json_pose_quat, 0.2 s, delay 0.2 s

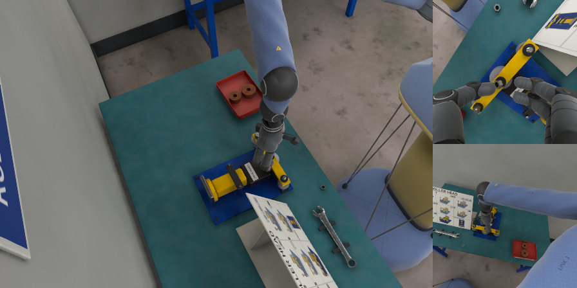R 629 -148 134, 0 1 -100, 77 64 0, 32, tips 0 -28 159, 15 26 161, -15 26 160. Base. Camera 909 352 1182, -11 -50 -86, -93 35 -8
{"arm": {"position": [0.629, -0.148, 0.134], "rotation": [0.002, -0.423, -0.906, -0.002], "gripper": 0.032, "thumb": [0.000, -0.028, 0.159], "index": [0.015, 0.026, 0.161], "middle": [-0.015, 0.026, 0.160]}, "base": [0.000, 0.000, 0.000]}

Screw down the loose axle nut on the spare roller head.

{"arm": {"position": [0.636, -0.142, 0.134], "rotation": [0.002, -0.424, -0.906, -0.002], "index": [0.015, 0.026, 0.160]}}
